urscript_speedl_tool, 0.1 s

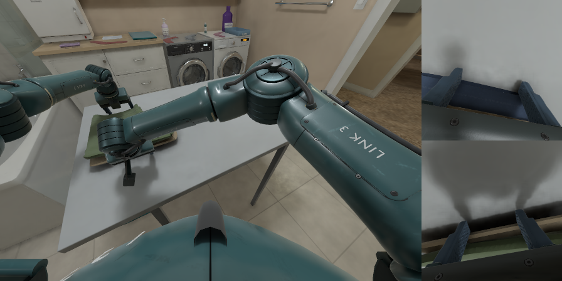R -244 371 301, -27 85 46, -88 -2 -48, 70. L -427 375 576, -20 91 36, 89 1 46, 85. Base. Head 0 45. Camera 1196, 0 71 71, 100 0 0

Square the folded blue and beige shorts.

speedl(in_tool([0.000, 0.000, 0.000, 0.00, 0.00, 0.00]), a=5) # right
rq_move(94) # right
speedl(in_tool([-0.013, 0.000, -0.006, 0.00, 0.00, 0.00]), a=5) # left
rq_move(58) # left
set_base([0.000, 0.000, 0.00])
set_head([0.00, 0.00])
